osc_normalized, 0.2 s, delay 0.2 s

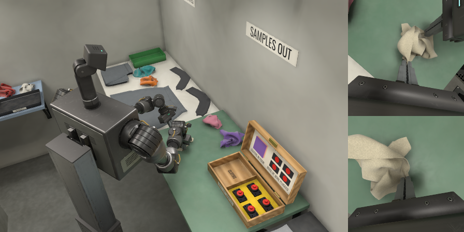R 563 -29 15, 20 5 -98, 21 -98 0, 2. L 623 100 70, 0 -42 -91, -100 -1 0, 2. Base. Camera -523 -954 1376, 59 53 -61, 61 -79 -9

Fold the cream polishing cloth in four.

[0.000, 0.000, 0.000, 0.000, 0.000, 0.000, 1.00, 0.003, -0.004, 0.001, 0.000, 0.000, 0.000, 0.99, 0.000, 0.000, 0.000]
